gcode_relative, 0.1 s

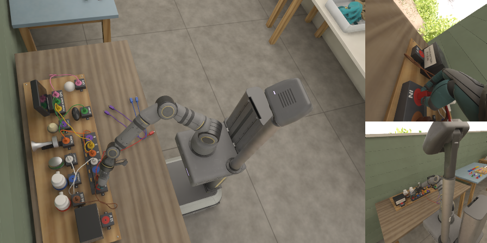R 606 57 59, 23 -2 -97, 50 86 11, 0, tips 4 30 103, 14 48 105, 5 38 52. Base. Camera 609 500 1556, -30 -40 -87, -93 32 17

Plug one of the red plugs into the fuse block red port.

G91 G1 X-0.4 Y0.5 Z0.1 A-0.9 B0.6 C0.0 S0.0
